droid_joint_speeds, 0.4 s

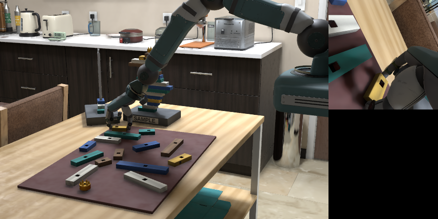R joints -6 62 84 -4 -20, 725 70 24, 9 -20 -98, 93 37 1, 33, tips 15 13 124, 15 79 126, 6 44 68. Torso joints 688. Base. Camera -113 1377 526, 43 -86 -27, -90 -44 -1

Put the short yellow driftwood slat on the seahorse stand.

[-0.06, -0.01, 0.28, -0.63, -1.05, 0.69, 0.000, -0.004, 0.000, -0.001, 0.004, 0.001, 0.000, 0.000, 0.007, 0.000, 0.000, 0.000, 0.000]
